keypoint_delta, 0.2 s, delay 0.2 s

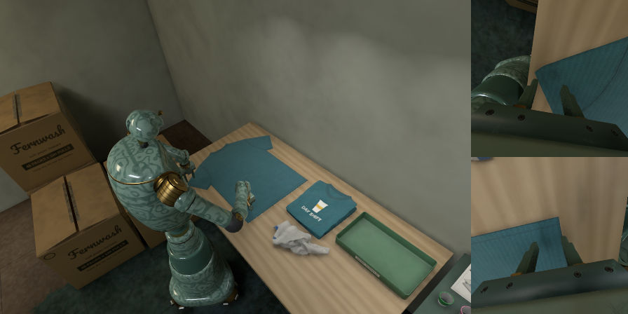R -132 1373 1025, -1 100 0, -81 0 -59, 45. L -516 1374 1345, -1 100 0, 81 1 58, 45. Base. Camera 1428, -10 67 74, 99 14 0

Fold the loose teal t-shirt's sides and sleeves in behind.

R503522499499500501499500501 L501522504500500498500499498
